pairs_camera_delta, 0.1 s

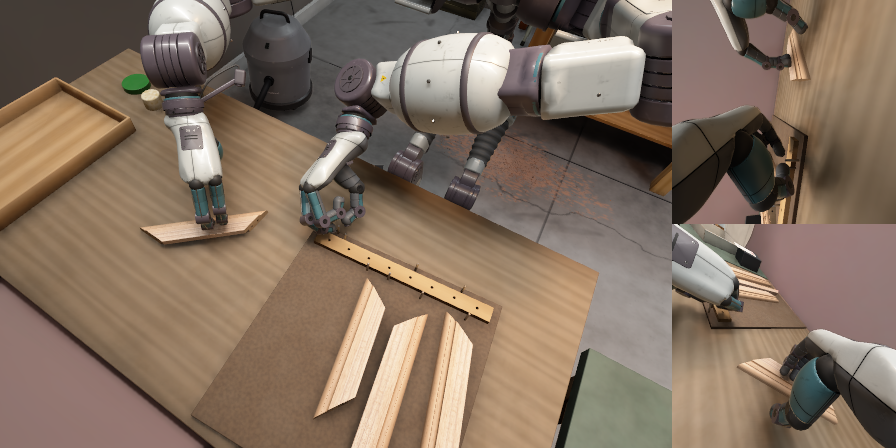R -223 -38 747, -2 64 77, 19 76 -62, 52, tips 21 22 153, 30 93 154, 6 95 154. L 10 10 724, 30 93 23, 82 -37 43, 4, tips 24 -41 133, 27 -76 136, 9 -54 93. Base. Camera 640, 3 -56 -83

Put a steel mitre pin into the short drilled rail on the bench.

R: position x=-2 y=+14 z=+21 rotation rx=+3.5 ry=-0.4 rz=+0.4 grip=+4 thumb thumb_x=+0 thumb_y=+0 thumb_z=+0 index index_x=+0 index_y=+10 index_z=+2 middle middle_x=+1 middle_y=-2 middle_z=+1 | L: position x=-4 y=+9 z=+10 rotation rx=+0.2 ry=+0.1 rz=+0.0 grip=+1 thumb thumb_x=+0 thumb_y=+0 thumb_z=+0 index index_x=+0 index_y=-1 index_z=+0 middle middle_x=+0 middle_y=+0 middle_z=+0 | base forward=+0 left=+0 turn_left=+0.0
